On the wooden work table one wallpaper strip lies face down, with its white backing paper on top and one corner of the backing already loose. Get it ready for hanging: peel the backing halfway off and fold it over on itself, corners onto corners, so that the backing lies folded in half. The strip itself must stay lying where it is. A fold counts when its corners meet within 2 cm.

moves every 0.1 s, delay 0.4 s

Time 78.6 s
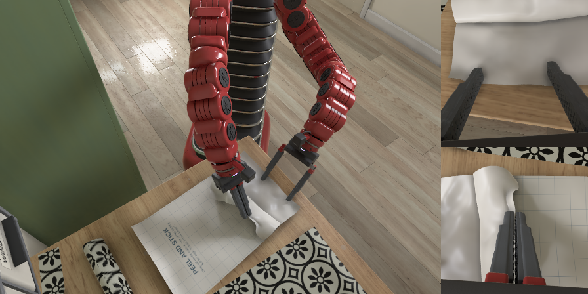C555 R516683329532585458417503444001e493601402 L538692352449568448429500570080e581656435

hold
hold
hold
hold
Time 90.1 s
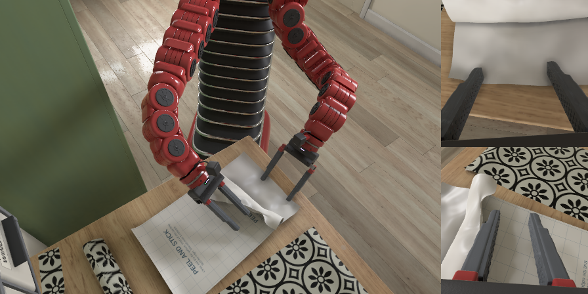C555 R513677323568557454444501417035e473621401 L538692352449568448429500570080e584663433

hold
hold
hold
R500500500495496503500
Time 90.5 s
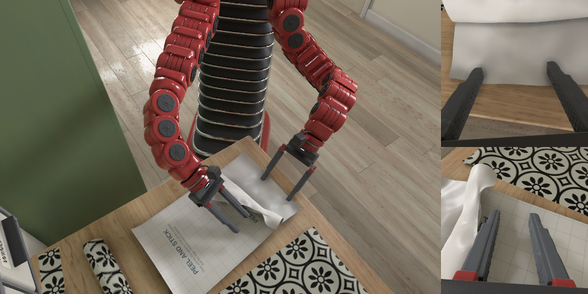C555 R513681323568557454444501417035e473625401 L538692352449568448429500570080e585665431

R501499499490492506500
R502499498486488509500
R503499497484486511500
R504498497483485511500
R505498497482485511500
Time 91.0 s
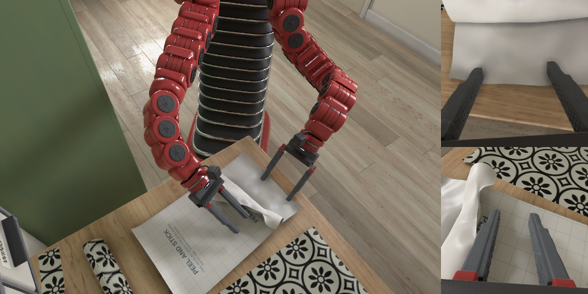C555 R513681323568557454445498416035e473626401 L538692352449568448429500570080e585665431

R504498497482485511500
R504497497482485511500
R503498497482485511500
R504498498482485511500
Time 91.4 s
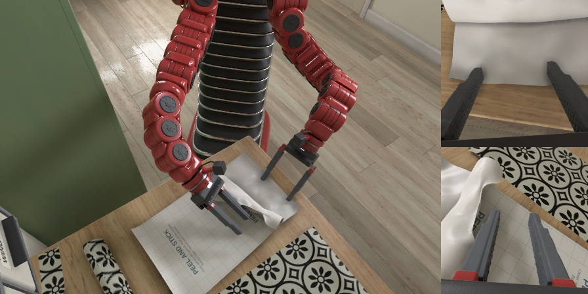C555 R514681322568557455461477411035e472631401 L538692352449568448429500570080e585665431

R503498497482485511500
R504497497482484511500
R504497497482484511500
R503497497482485511500
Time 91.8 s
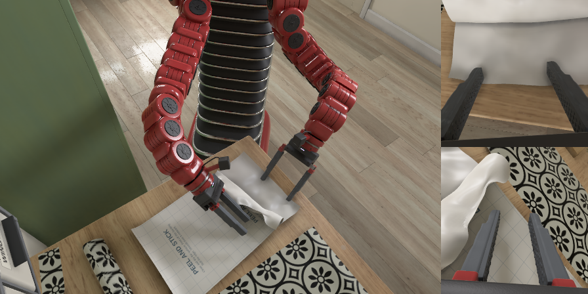C555 R515680321568557455480455413035e469637401 L538692352449568448429500570080e585665431

R503498497482485512500
R504499497482485512500
R505500497482485512500
R507500497482484511500
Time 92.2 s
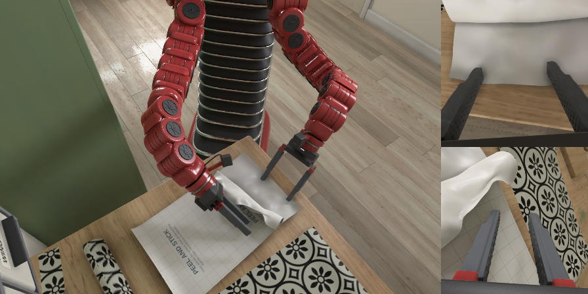C555 R517679320569557455504435424035e467639400 L538692352449568448429500570080e585665431

R507501497482485511500
R508501497482484512500
R508502497482485512500
R509502497482485512500
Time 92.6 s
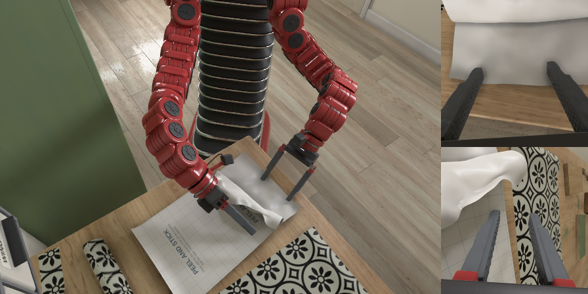C555 R518679319569557455523425438035e467640399 L538692352449568448429500570080e585665431

R509503498483485512500
R509503498483485512500
R508503498483485511500
R508503497484486510500
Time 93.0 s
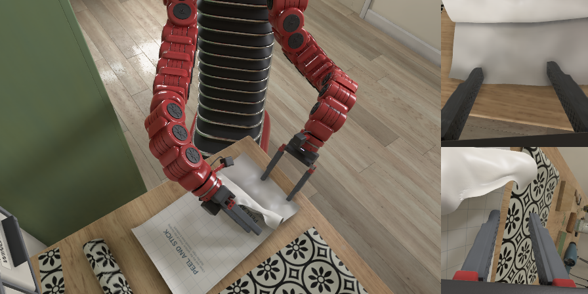C555 R521680317569557456544418463035e469639397 L538692352449568448429500570080e585665431

R507502497486488509500
R506502498488490508500
R503501499492493506500
R502500500
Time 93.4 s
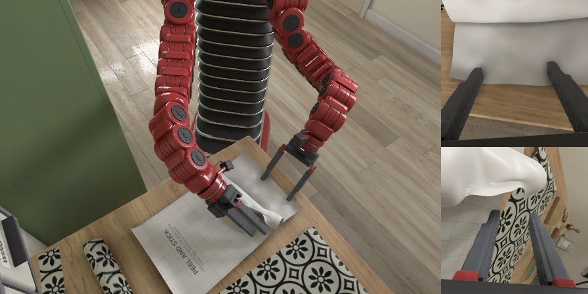C555 R524681317569557456559420488035e470638396 L538692352449568448429500570080e585665431

hold
hold
hold
R504499502501501499508
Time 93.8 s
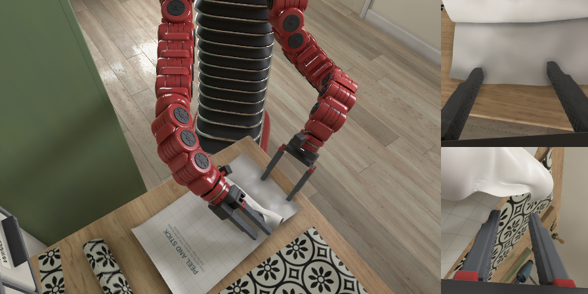C555 R525682316569558457565424502035e471636395 L538692352449568448429500570080e585665431

R508499505501502498500
R513499510502503496500
R516499513503503495500
R518499514504503494500
R519498513504503494500
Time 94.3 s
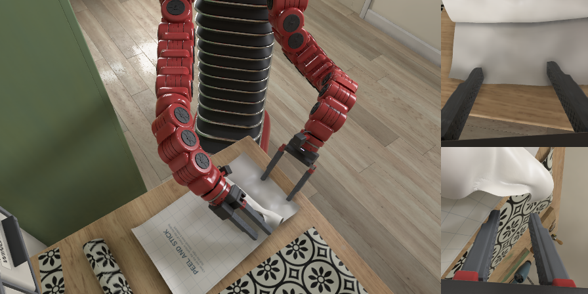C555 R526682316569558457565424502041e471637395 L538692352449568448429500570080e585665431

R516499511503503495500
R511501509
R507499505501502498500
hold
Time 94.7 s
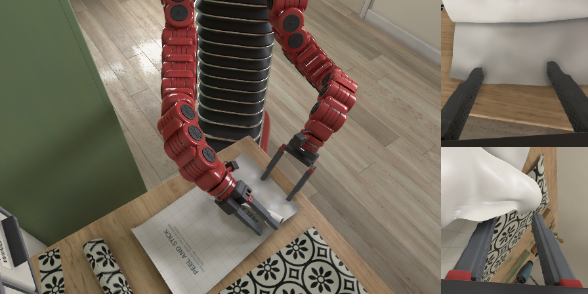C555 R531681320570556456561421497043e474643399 L538692352449568448429500570080e585665431

hold
hold
hold
hold
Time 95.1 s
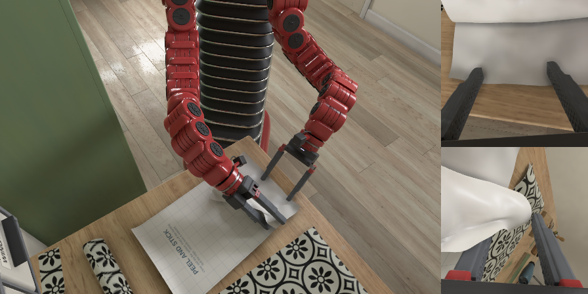C555 R534681323571555455558419493043e475647402 L538692352449568448429500570080e585665431

hold
hold
R500501500
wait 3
R500499500500500500460
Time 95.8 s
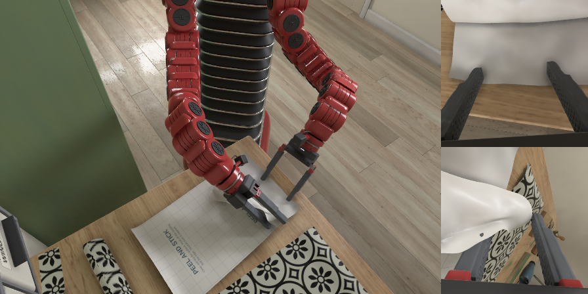C555 R535681323571555455558419493043e475647402 L538692352449568448429500570080e585665431

R500499500500500500460
R500499500500500500460
hold
hold
hold
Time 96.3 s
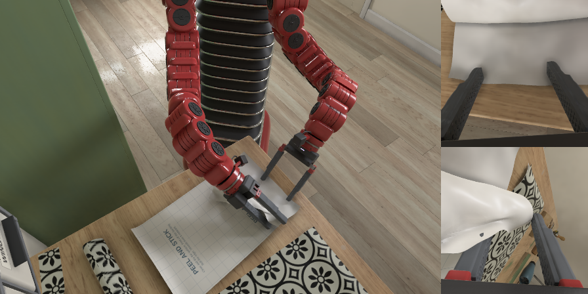C555 R535681323571555455558419493040e475647402 L538692352449568448429500570080e585665431

hold
hold
hold
hold
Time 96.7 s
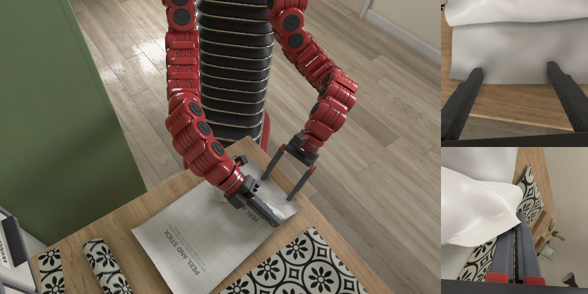C555 R535681323571555455558419493001e475647402 L538692352449568448429500570080e585665431

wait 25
R495502495499501500500
R489505489498502501500
R482508482497504502500
R477508477496506503500
R473510476495507504500
R470511476494508505500
R468509477494509505500
